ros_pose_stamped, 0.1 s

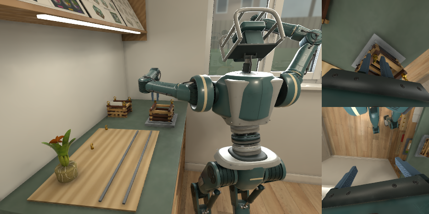R 302 -183 457, 0 0 -100, 0 100 0, 110. L 542 393 147, 0 1 -100, 12 -99 -1, 27. Base. Camera -757 493 550, 94 -10 -34, -12 -99 -2
right_pose: {position: {x: 0.3018, y: -0.1827, z: 0.4568}, orientation: {x: 0.000, y: -1.000, z: 0.000, w: 0.000}}
right_gripper: {position: 0.1100}
left_pose: {position: {x: 0.5419, y: 0.3926, z: 0.1472}, orientation: {x: -0.998, y: -0.059, z: -0.003, w: 0.004}}
left_gripper: {position: 0.0267}
base: {forward: 0.0000, left: 0.0000, turn_left: 0.000}

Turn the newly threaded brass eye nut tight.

right_pose: {position: {x: 0.3017, y: -0.1826, z: 0.4575}, orientation: {x: 0.000, y: -1.000, z: 0.000, w: 0.000}}
left_pose: {position: {x: 0.5420, y: 0.3927, z: 0.1475}, orientation: {x: -0.952, y: -0.307, z: -0.001, w: 0.004}}
base: {forward: 0.0002, left: 0.0000, turn_left: 0.000}
